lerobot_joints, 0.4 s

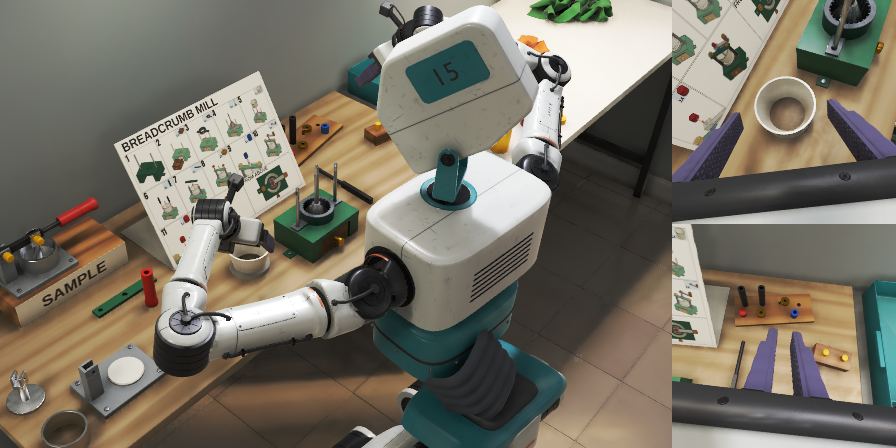R joints 116 59 -85 105 -97 84 44, 561 -285 254, 64 3 -77, 5 -100 0, 18. L joints 128 76 -122 128 -76 50 -7, 435 193 99, 37 -51 -78, -81 -58 -1, 109. Torso joints 229. Base. Camera -630 963 1231, 55 -54 -64, -69 -73 2
{"right_j1.pos": 115.8, "right_j2.pos": 58.8, "right_j3.pos": -84.8, "right_j4.pos": 105.1, "right_j5.pos": -97.5, "right_j6.pos": 83.9, "right_j7.pos": 44.0, "right_grip.pos": 14, "left_j1.pos": 128.2, "left_j2.pos": 76.3, "left_j3.pos": -121.9, "left_j4.pos": 127.7, "left_j5.pos": -76.0, "left_j6.pos": 50.2, "left_j7.pos": -6.9, "left_grip.pos": 85, "t1.pos": 228.6, "forward.pos": 0.0, "left.pos": 0.0, "turn_left.pos": 0.0}

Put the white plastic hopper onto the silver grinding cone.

{"right_j1.pos": 115.8, "right_j2.pos": 58.7, "right_j3.pos": -84.8, "right_j4.pos": 105.2, "right_j5.pos": -97.5, "right_j6.pos": 83.9, "right_j7.pos": 44.1, "right_grip.pos": 14, "left_j1.pos": 121.5, "left_j2.pos": 69.2, "left_j3.pos": -123.9, "left_j4.pos": 126.2, "left_j5.pos": -83.0, "left_j6.pos": 41.4, "left_j7.pos": -1.5, "left_grip.pos": 85, "t1.pos": 228.7, "forward.pos": 0.0, "left.pos": 0.0, "turn_left.pos": 0.0}
